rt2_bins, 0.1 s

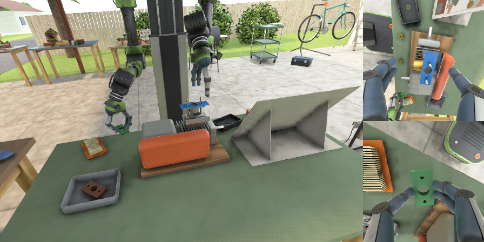R 456 -324 74, 0 0 -100, -53 85 0, 34, tips 0 -26 145, 12 26 147, -12 26 146. L 560 46 271, 1 -2 -100, 100 8 1, 106, tips 0 61 146, 12 -61 147, -12 -62 147. Base. Camera 1223 -143 532, -85 13 -52, 18 98 -6

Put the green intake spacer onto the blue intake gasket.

0 131 134 145 128 128 133 216 128 128 128 128 128 128 128 128 128 119 144 124 128 128 134 76 128 130 127 128 126 127 128 126 127 128 128 128
